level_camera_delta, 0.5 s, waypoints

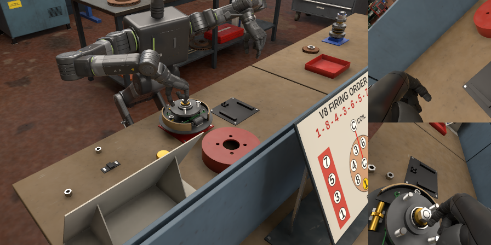R -40 677 1091, 3 100 -5, 92 -1 40, 21, tips 15 23 124, 14 73 126, 7 44 74, -10 40 66, -21 39 60. L 290 596 1360, 0 100 0, -57 0 82, 31, tips 15 -15 125, 15 -78 125, 6 -43 74, -10 -40 66, -22 -39 60. Base. Camera 1639, -1 58 81, 100 3 0

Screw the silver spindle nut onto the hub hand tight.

R501490503504492504504t500500500i502508500m500500500r500500499l500500500 L501500501500500500499t500500500i500500500m500500499r500499500l500500500 B500500500
